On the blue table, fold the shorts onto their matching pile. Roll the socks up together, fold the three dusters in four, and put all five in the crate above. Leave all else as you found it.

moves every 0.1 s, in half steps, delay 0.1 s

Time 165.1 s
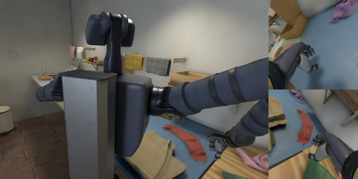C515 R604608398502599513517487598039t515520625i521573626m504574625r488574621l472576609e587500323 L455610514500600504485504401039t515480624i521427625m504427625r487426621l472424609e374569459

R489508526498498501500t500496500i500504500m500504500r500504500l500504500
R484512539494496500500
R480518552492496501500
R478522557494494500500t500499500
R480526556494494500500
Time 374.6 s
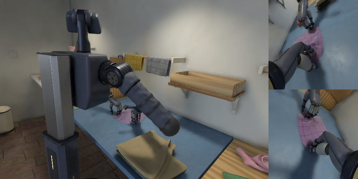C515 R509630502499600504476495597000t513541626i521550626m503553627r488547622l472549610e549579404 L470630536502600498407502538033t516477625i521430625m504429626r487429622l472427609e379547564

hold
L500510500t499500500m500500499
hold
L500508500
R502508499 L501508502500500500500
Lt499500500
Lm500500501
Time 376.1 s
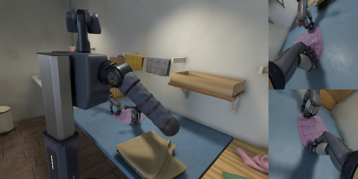C515 R509630502499600504476496597000t513541626i521550626m503553627r488547622l472549610e549579404 L470630536501600499407502538027t515476625i521435625m504435625r487434622l472432609e379547564

Lt500493500i500505500m500506500r500506500l500505500
L503506501t500492500i500506500m500506500r500506500l500505500
Lt500491499i500506500m500506500r500506500l500505500
L502508499t500490499i500506500m500506500r500506500l500505500
Lt499490499i500506500m500506500r500506500l500505500
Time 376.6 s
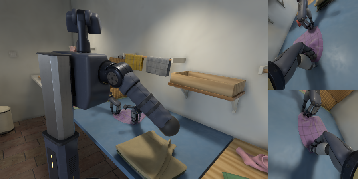C515 R509630502499600504476496597000t513541626i521550626m503553627r488547622l472549610e549579404 L470630536501600499407502538014t516472625i521443626m504444626r487443622l472440609e379547564

Lt500491499i500506500m500506500r500506500l500505500
Lt500491499i500506499m500506500r500506500l501505500
Lt500491499i500506498m500505499r500505500l501505500
Lt500492499l500505500
Lt500491499l500504500
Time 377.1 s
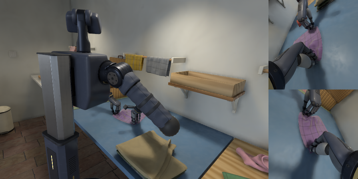C515 R509630502499600504476496597000t513541626i521550626m503553627r488547622l472549610e549579404 L470630536502600499407502538000t515466626i522451625m504452626r487452622l472448609e379547564

Lt500490499
Lt501488497i499503499m501503499
L501508502t502474490i498510496m501507497
L503506501t504463482i497517492m501510494
Lt505461480i497519491m501511494
L502506499t504464481
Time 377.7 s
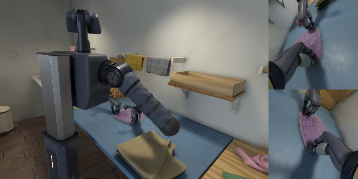C515 R509630502499600504476496597000t513541626i521550626m503553627r488547622l472549610e549579404 L470630536501600499407502538000t515461625i522450625m503452626r487453622l472451609e379547564

L501506502t504472484
L498508501
hold
hold
hold
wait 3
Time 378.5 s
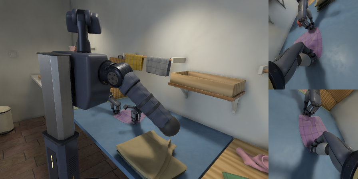C515 R509630502499600504476496597000t513541626i521550626m503553627r488547622l472549610e549579404 L470630536502600499407503538000t515453622i523450626m504453625r487453622l472451609e378547564

hold
L500510500
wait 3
L498496501499498503500t504478488i497515493m500506496r500498500l499498500
L498484501499496503500t502498497i498501498m499492499r499489501l498492501
L501482502500486500500t501519501i499483500m500479500r499480501l499480501
L499486503500476500500t502524502i501478499m499476501r500479500l500478500
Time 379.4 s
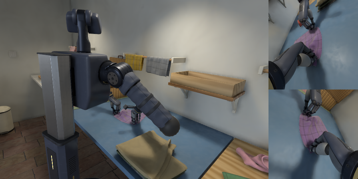C515 R509630502499600504476496597000t513541626i521550625m503553627r488547622l472549610e549579404 L470628536501600499406502535000t513454622i520448626m504451624r487447622l471446610e378547564

L498490505500468500500t502525503i500480500m500484501r501486499
L499490507500464500500i500489500m500489500r501492499l501492499
L498492510500462500500r500494499l501494499
L499494509502460499500l501496500
L499496507502462499500r500497500
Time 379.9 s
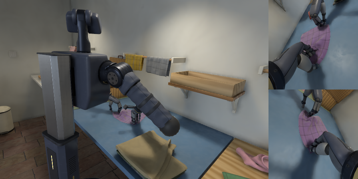C515 R509630502499600504476496597000t513541626i521550626m503553627r488547622l472549610e549579404 L469625538502600500400502499039t515480624i521426625m504426625r487426621l472424609e370554560

L500498506500462500500
L502500504500462500500
L503502503500462500500
L503502503500464500500e510526492
L502502504501464502500
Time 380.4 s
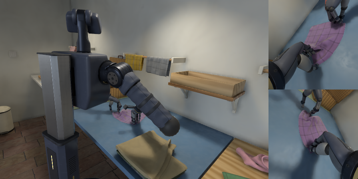C515 R509630502499600504476496597000t513541626i521550625m503553627r488547622l472549610e549579404 L469625539502600500407502464040t515481624i521426625m504425625r487425622l472423609e370562556

L503502501501468502500
L503502501500474500500
L501502502502482499500
L503502501502488499500
hold
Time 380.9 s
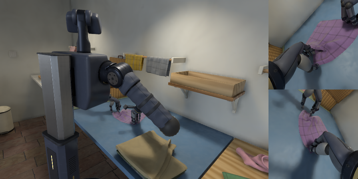C515 R509630502499600504476496597000t513541626i521550625m503553627r488547622l472549610e549580404 L469625540502600501417502444040t515481624i521426625m504425625r487425622l472423609e372568554

hold
hold
L503504501500504500500t500497500i500502500m500501500r500502500l500502500
L503508503500508500500t500492499i500504500m500502500
L503512503501512502500t500497500i500501500m500501500
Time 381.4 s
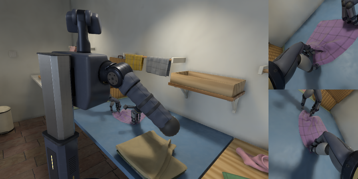C515 R509630502499600504476496597000t513541626i521550626m503553627r488547622l472549610e549580404 L470626540502600501416503446038t515479624i521427625m504426625r487426622l472424609e373568554

L505512502498512501500t500501500m500502500
L507510501498512501500i500499500
L503510503500510500500
L503506501
hold
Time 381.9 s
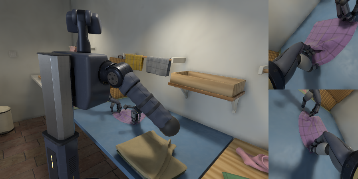C515 R509630502499600504476496597000t513541626i521550625m503553627r488547622l472549610e549580404 L471629540502600501411502454036t515479624i521428625m504428625r487427622l472425609e372567555

hold
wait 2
L501504502
L501508502
L502508499
L502506499
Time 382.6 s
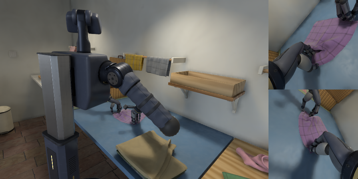C515 R509630502499600504476496597000t513541626i521550625m503553627r488547622l472549610e549580404 L471630540502600501411502454036t515479624i521428625m504428625r487427622l472425609e372567554

hold
L501504502
L501506502
L500506500
Lm501499500
L500508500
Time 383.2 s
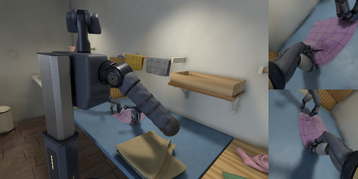C515 R509630502499600504476496597000t513541626i521550626m503553627r488547622l472549610e549580404 L471630540502600501411502454036t515479624i521428625m504428625r487427622l472425609e373568554

hold
Lt500499500m500499501
hold
Lm500499501
Lm500498501
hold
Lt500495500i500505500m500504500r500505500l500504500
hold
Li500505500m500505500r500505500l500504500
Lt500496500i500505500m500504500r500505500l500505500
L498506501t500496500i500505500m500504500r500505500l500505500
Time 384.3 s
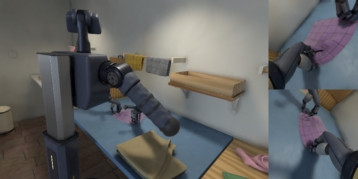C515 R509630502499600504476496597000t513541626i521550626m503553627r488547622l472549610e549580404 L471630540502600501411503454027t515475624i521433626m504433625r487433622l472430609e373568554

Li500506500m500504500r500505500l500505500
L499508503t500496500i500506500m500504501r500505500l500506500
Lt500496500i500506500m500504501r500505500l500506500
L498508501t500495500i500506500m500504501r500505500l500506500
Lt500495500i500507499m500505500r500505500l501506500
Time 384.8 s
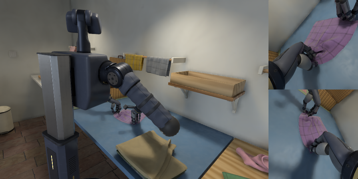C515 R509630502499600504476496597000t513541626i521550626m503553627r488547622l472549610e549580404 L471630540503600501411503454015t515470624i521440626m504440625r487441622l472439609e373568554

Lt500495500i500507499m500505500r500505500l501506500
Lt500494500i500508499m500505500r500505500l500506500
Lt500494500m500504501r500505500l500506500
Lt500494499i500506499m500504500r500505500l500506500
Lt500493499i500506498m500504500r500506500l500505500
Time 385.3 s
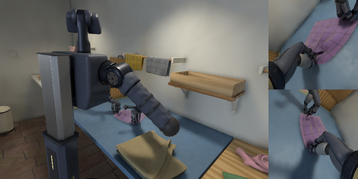C515 R509630502499600504476496597000t513541626i521550626m503553627r488547622l472549610e549580404 L471630540503600501411503454003t515465625i521446626m504447625r487448622l472448610e373568554

Lt500492499i500503499m500505500
Lt500497499i499502499
L497508499t501490497i499506498m500502499
Lt502476491i498514495m500505497
Lt504465484i498520492m500508495
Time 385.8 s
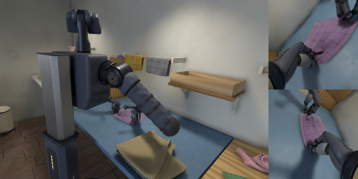C515 R509630502499600504476496597000t513541626i521550626m503553627r488547622l472549610e549580404 L471630540503600501411503454002t515464625i521447626m504449625r487453622l472451610e373568554

Lt505462482i498521491m501510495
Li498521490
Lm501510495
hold
Lm500511494
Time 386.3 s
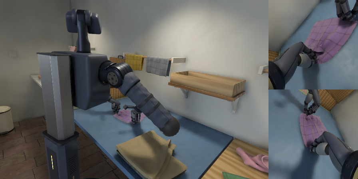C515 R509630502499600504476496597000t513541626i521550626m503553627r488547622l472549610e549580404 L471630540502600501411503454000t515463625i522449626m504448626r487453622l472451610e372568554

Lt505462481
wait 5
L500508500
hold
hold
R502498499 L500498500
R502486499 L501486502
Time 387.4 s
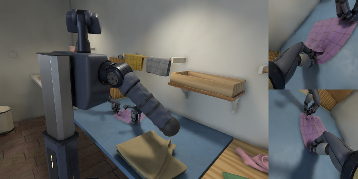C515 R509630502499600504476496597000t513541626i521550626m503553627r488547622l472549610e549579404 L471630540502600501411502454000t515463625i522449626m505448626r487453622l472451610e372567554

R503468503 L502466506
R505450507 L502450506
R509438511502506499500t506534482 L506438508502498499500
R512438514502510499500 L510438513
R509460511 L508462510500498500500
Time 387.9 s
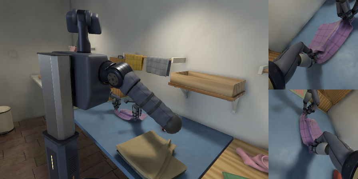C515 R511617504499600505480495598000t513545625i521548625m502553627r488547622l472549610e552577406 L472616543502600502412503453000t515463625i522449626m505448626r487453622l472451610e373562557

L503488503
R500500500
hold
hold
hold
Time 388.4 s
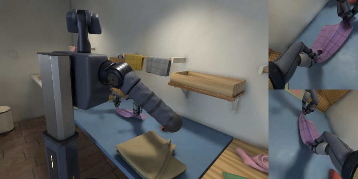C515 R512615505499600505480495598000t513545625i521548625m502553627r488547622l472549610e553576407 L473615543502600501412503453000t515463625i522449626m505448626r487453622l472451610e373561558

hold
R511472511501506502500 L507472512501498497500e506482508
R523444523501512502500 L516444522501496497500e511470515
R528434530502514499500 L520434526501494497500e513468516
R528438530502514499500 L521438528501494497500
R528438530502512499500 L521438528503496497500
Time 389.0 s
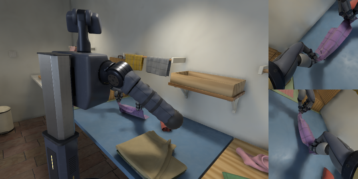C515 R517602510499600506490494599000t513545625i521548625m502553627r488547622l472549610e555575414 L477602548505600503414505450000t515463625i523449626m505448626r487453622l472451610e376555561

R527436528501512497500 L518438527504496498500
R526434526500512496500 L516436523502496499500
R526434526500510496500 L518436523502496499500
R523436525502510495500 L517438521504496498500
R521440519502510495500 L516442517504496498500e520466511
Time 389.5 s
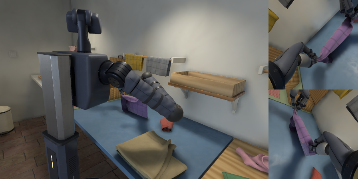C515 R525584518503600507500493600000t513545624i521548625m502553627r488547622l472549610e559571426 L482584555506600506416508447000t515463625i523449626m505448626r487453622l472451610e381548564

R516448517500510496500 L512450514
R512456514501508497500 L509458511503498501500
R508468510501504497500 L506470508
R509480505501504497500 L505480507502498499500
R503490503 L503490503
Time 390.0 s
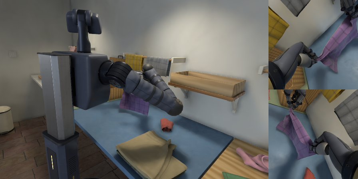C515 R528574521507599508507492599000t513545624i521548625m502553627r488547622l472549610e560568434 L484574558506600508417509445000t515463625i523449626m505448626r487453622l472451610e385542566

hold
R500500500
hold
hold
hold
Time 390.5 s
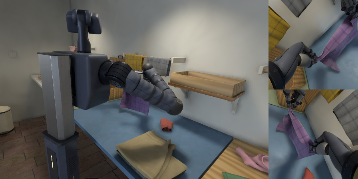C515 R528573521507599508507492599000t513545624i521548625m502553627r488547622l472549610e560568434 L485574558506600508417509445000t515463625i523449626m505448626r487453622l472451610e385542566

hold
hold
hold
hold
hold
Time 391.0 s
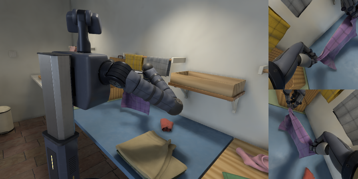C515 R528573521507599508507492599000t513545624i521548625m502553627r488547622l472549610e560568434 L485574558506600508417509445000t515463625i523449626m505448626r487453622l472451610e385542566

hold
hold
hold
hold
hold
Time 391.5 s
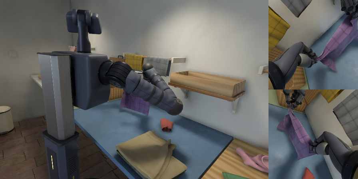C515 R528573521507599508507492599000t513545624i521548625m502553627r488547622l472549610e560568434 L485574558506600508417509445000t515463625i523449626m505448626r487453622l472451610e385542566

hold
hold
hold
hold
hold
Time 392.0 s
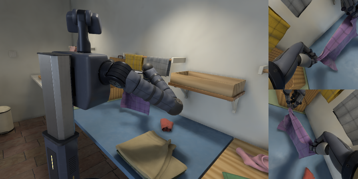C515 R528573521507599508507492599000t513545624i521548625m502553627r488547622l472549610e560568434 L484574558506600508417509445000t515463625i523449626m505448626r487453622l472451610e385542566

hold
hold
hold
hold
hold
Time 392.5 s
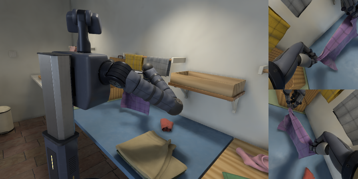C515 R528573521507599508507492599000t513545624i521548625m502553627r488547622l472549610e560568434 L485574558506600508417509445000t515463625i523449626m505448626r487453622l472451610e385542566

hold
hold
hold
hold
hold
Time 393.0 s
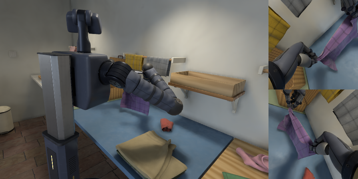C515 R528573521507599508507492599000t513545624i521548625m502553627r488547622l472549610e560568434 L485574558506600508417509445000t515463625i523449626m505448626r487453622l472451610e385542566

hold
hold
hold
hold
R499506498 L499506498
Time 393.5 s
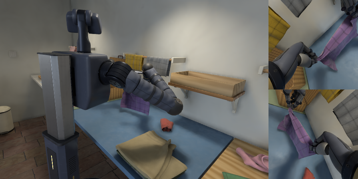C515 R528573521507599508507492599000t513545624i521548625m502553627r488547622l472549610e560568434 L485574558506600508417509445000t515463625i523449626m505448626r487453622l472451610e385542566

R499512498 L497514497
R497520499 L497522497501500497500
R497528499502500499500 L497528497
R500536500 L498536501503498497500
R504542505503500497500 L503542507
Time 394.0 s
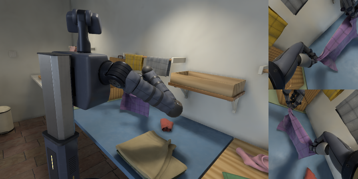C515 R528580521507599509507491599000t513545624i521548625m502553627r488547622l472549610e559570431 L484580558508599509418512444000t515462625i523449626m505448626r487453622l472451610e383546565

R512544514505500496500 L511544515503500497500
R520542522505500496500 L517542521505500496500
R524538527505500496500 L522538526505500496500
R525536529 L525536529505500496500
R523536529503500497500 L525536529505500496500
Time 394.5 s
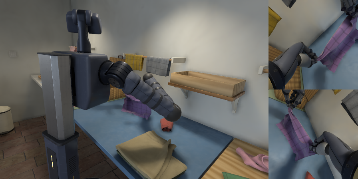C515 R533591527510599512506487599000t513545624i521548625m502553627r488547622l472549610e557574428 L489592564511599513418516445000t515462625i523449626m505447626r487453622l472451610e384552563

R523534529505500496500 L523534529e514508498
R522534527506500498500 L523536529503500497500
R524536527506500498500 L525534529505500496500
R524536527505500496500 L524536527505500496500
R525534529505500496500 L523536529505500496500
